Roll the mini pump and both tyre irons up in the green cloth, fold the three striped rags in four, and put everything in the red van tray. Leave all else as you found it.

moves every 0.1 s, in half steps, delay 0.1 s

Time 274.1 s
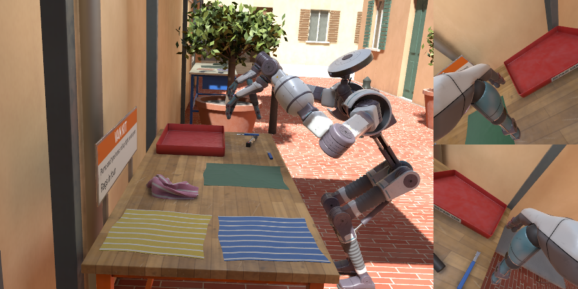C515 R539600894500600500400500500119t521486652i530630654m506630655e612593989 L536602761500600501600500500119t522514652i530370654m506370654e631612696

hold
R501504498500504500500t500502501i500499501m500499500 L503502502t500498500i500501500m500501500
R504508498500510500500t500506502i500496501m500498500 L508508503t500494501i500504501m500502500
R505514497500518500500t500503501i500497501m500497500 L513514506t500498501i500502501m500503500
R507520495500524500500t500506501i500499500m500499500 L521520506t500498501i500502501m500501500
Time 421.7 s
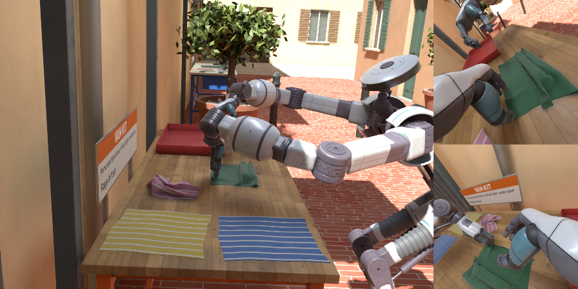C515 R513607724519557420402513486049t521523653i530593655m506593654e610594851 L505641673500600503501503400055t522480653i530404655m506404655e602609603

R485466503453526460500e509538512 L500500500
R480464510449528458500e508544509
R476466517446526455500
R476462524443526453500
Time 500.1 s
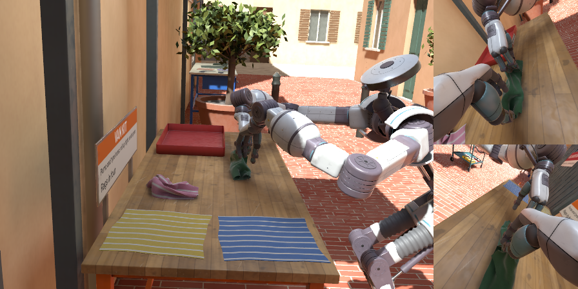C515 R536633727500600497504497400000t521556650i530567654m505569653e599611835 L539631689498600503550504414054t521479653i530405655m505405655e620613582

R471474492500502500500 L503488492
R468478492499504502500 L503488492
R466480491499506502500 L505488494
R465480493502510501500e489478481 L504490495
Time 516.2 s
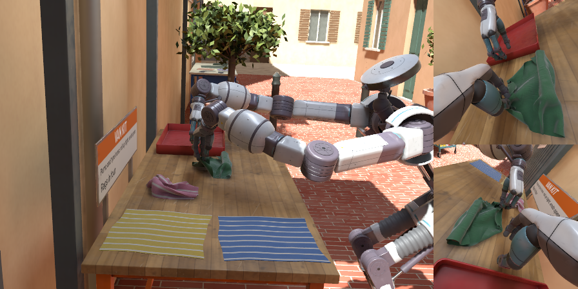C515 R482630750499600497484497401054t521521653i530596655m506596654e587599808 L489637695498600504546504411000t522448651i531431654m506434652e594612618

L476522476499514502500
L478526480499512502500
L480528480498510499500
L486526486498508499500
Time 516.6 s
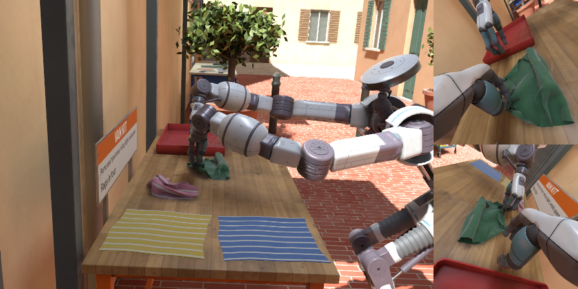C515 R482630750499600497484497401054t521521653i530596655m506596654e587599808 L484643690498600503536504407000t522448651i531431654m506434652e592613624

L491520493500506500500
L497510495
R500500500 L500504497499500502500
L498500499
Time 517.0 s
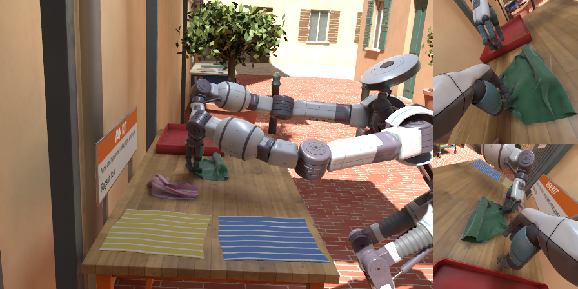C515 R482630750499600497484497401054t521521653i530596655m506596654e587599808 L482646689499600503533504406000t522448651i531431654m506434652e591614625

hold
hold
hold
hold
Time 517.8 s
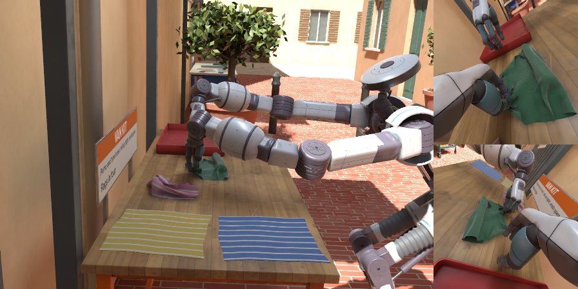C515 R482630750499600497481497402054t521521653i530596655m506596654e587599809 L482646688498600503533503406000t522448651i531431654m506434652e591614625

R493500492500520500500
R493500489500526500500
R494502488500530500500
R493502487499530502500
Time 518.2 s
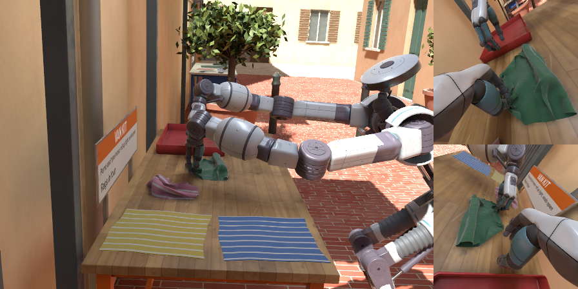C515 R480630748499600498463497407054t521521653i530596655m506596654e588600813 L482646688498600503533503406000t522448651i531431654m506434652e591614625

R491502485499530502500e509498525
R493502487499530502500
R495500483499530502500
R494502482500530500500
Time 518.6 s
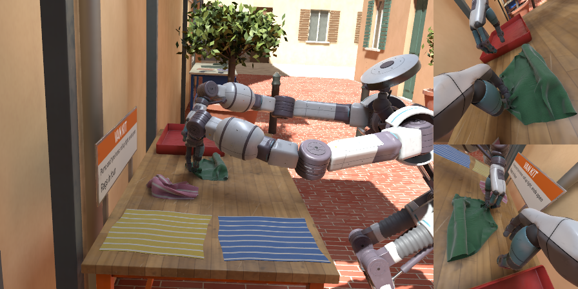C515 R479630745498600498443497418054t521521653i530596655m506596654e590600818 L482646689498600503533503406000t522448651i531431654m506434652e591614625

R494502482500528500500 L500500500
R494504482499528502500
R494504482499530502500
R495502481499530502500e500488503
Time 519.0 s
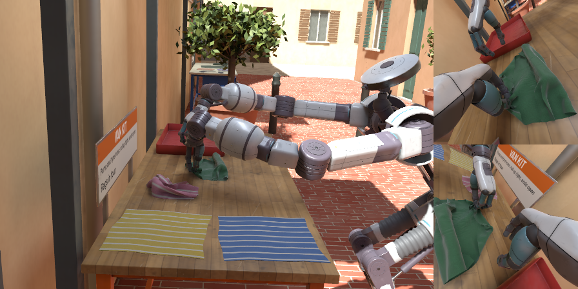C515 R477631741497600498426497433054t521521653i530596655m506596654e590599819 L482646689498600503533503406000t522448651i531431654m506434652e591614625

R496506476499530502500e498486499
R495508473500530503500e498488496
R494514472500528503500e494494488
R494514472499528502500e492494484
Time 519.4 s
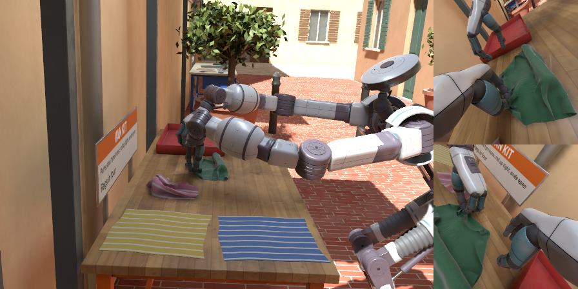C515 R476633736496600498413496451054t521521653i530596655m506596654e590597818 L482646689498600503533503406000t522448651i531431654m506434652e591614625

R495516471499530502500e492492481
R495520471502530501500
R497520472502530501500
R497524472499530502500
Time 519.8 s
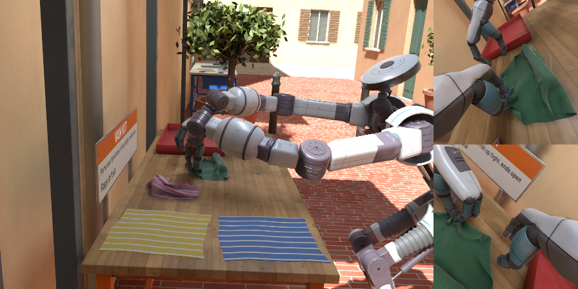C515 R475637729495600499404495473054t521521653i530596655m506596654e588596812 L482646689498600503533503406000t522448651i531431654m506434652e591614625

R497526475499528502500
R499528476502524501500
R500532480502520501500
R501536483500514500500e497508485
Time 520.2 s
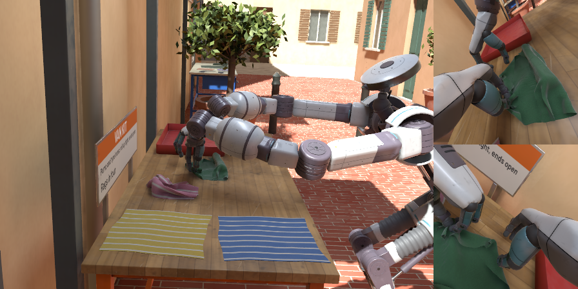C515 R474643724495600500400495492054t521521653i530596655m506596654e587597807 L482646689498600503533503406000t522448651i531431654m506434652e591614625

R500534490 Le500494497
R500528497
R500520500
R502514501
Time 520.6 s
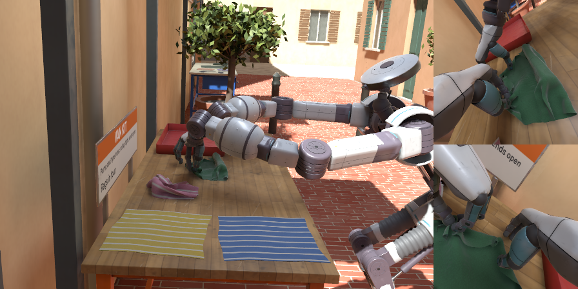C515 R474649723495600500400495494054t521521653i530596655m506596654e586599806 L482646689498600503533503406000t522448651i531431654m506434652e591613625

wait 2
Rt501499500
hold
R499504502t501498500
R498504503
R495504506
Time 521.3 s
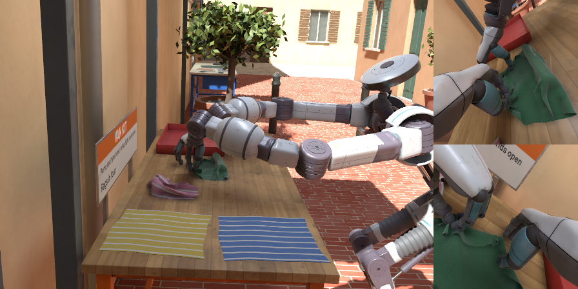C515 R474650723495600500400495494055t522521653i530596655m506596654e586600806 L482646689498600503533503406000t522448651i531431654m506434652e591613625

R490504513
R488504519t499499500
R487504520
R487504520
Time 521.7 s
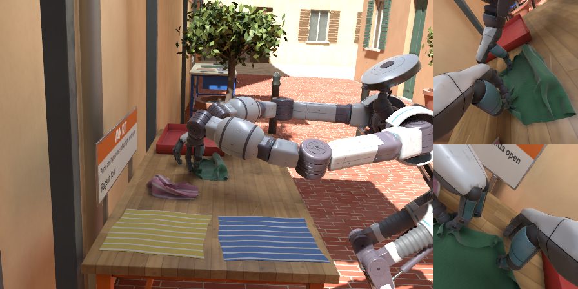C515 R472650726495600500400495494056t522519653i530596655m506596654e586600806 L482646689498600503533503406000t522448651i531431654m506434652e591613625

R486504517
R486504517t498501500
R487504520
R487504520t498502500
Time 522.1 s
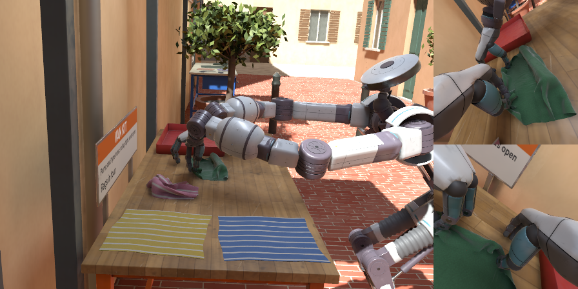C515 R470650729495600500400495494057t522519653i530596655m506596654e586601806 L482646689498600503533503406000t522448651i531431654m506434652e591613625

R487504520
R485504519
R485502522t498502500
R488502519
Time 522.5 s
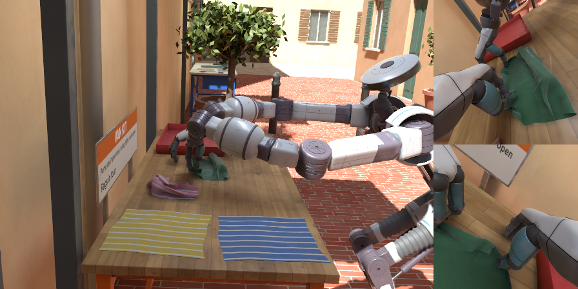C515 R467650733495600500400495494056t521519653i530596655m506596654e586601807 L482646689498600503533503406000t522448651i531431654m506434652e591613625

R489502514
R491502511t499501500
hold
hold
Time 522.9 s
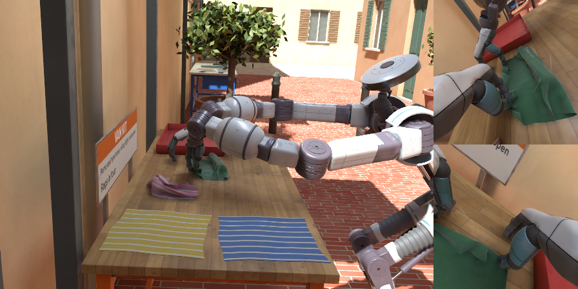C515 R465650736495600500400495494055t521521653i530596655m506596654e587601807 L482646689498600503533503406000t522448651i531431654m506434652e591613625

Rt500501500
hold
R499502502
R499496502e500490503
R500490500
R502482497t499500500
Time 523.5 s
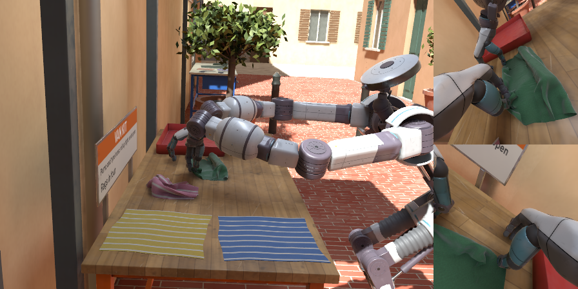C515 R465649736495600500400495494054t521521653i530596655m506596654e587600807 L482646689498600503533503406000t522448651i531431654m506434652e591613625

R507482495t500499500
R513486490500502500500
R522494482500506500500
R530498475500506500500
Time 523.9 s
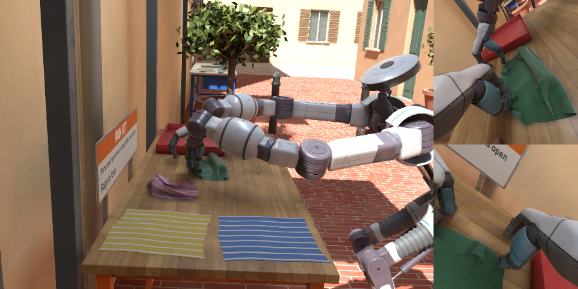C515 R468646734495600500400495496055t521521653i530596655m506596654e587598808 L482646689498600503533503406000t522448651i531431654m506434652e591613625

R534500473501506498500
R529504479
R521508483
R512516491
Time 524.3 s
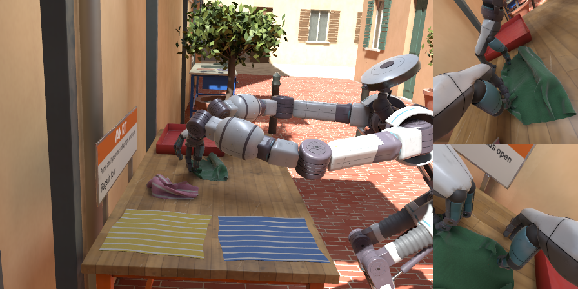C515 R474647729495600501400495499055t521520653i530596655m506596654e587599809 L482646688498600503533503406000t522448651i531431654m506434652e591613625

R504518495e500502500
R501516498
R500510500500502500500
R500506500
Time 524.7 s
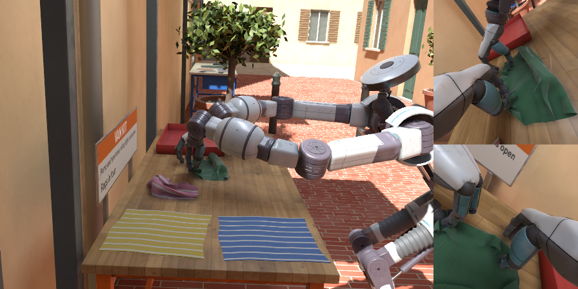C515 R475650728495600501400495499055t521520653i530596655m506596654e587599809 L482646689498600503533503406000t522448651i531431654m506434652e591613625

hold
Rt501500500
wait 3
R496504502t501499500
R492504504500502500500
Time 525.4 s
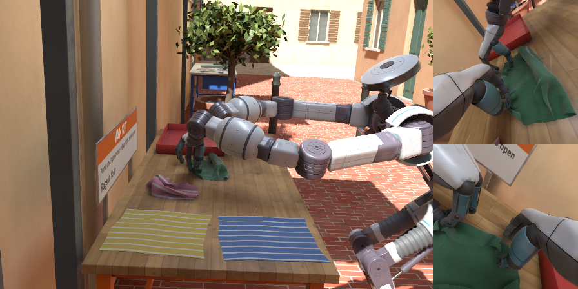C515 R475650728495600501400496500055t521520653i530596655m506596654e587599809 L482646689498600503533503406000t522448651i531431654m506434652e591613625

R488504509500506500500
R483504512500508500500
R481504511500506500500t500501500
R481502511500506500500
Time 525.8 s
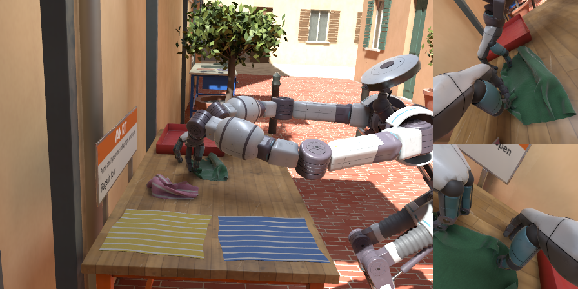C515 R472650730496600501400496504057t522519653i530596655m506596654e586599806 L482646689498600503533503406000t522448651i531431654m506434652e591613625

R482502514499508502500t500502500
R482502514499508502500
R485502509t500502500
R491502505502502501500
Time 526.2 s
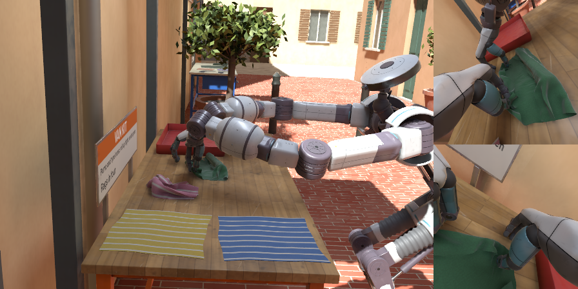C515 R468650733497600500400497509056t522519653i530596655m506596654e586600804 L482646689498600503533503406000t522448651i531431654m506434652e591613625

R495502503502502501500t499502500
hold
Rt499502500
hold
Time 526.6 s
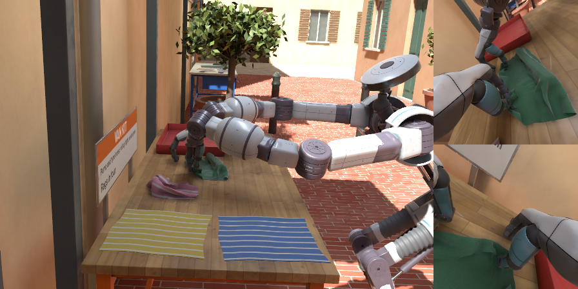C515 R468650733497600501401496510055t522520653i530596655m506596654e586600804 L482646689498600503533503406000t522448651i531431654m506434652e591613625

hold
Rt500503500i500498500m500498500
Rm500499500
Rt500508499i500495499m500498499
R500504500t500502500i500498500m500498500
Rt500504500i500497500
Rt501510499i500494500m500496500
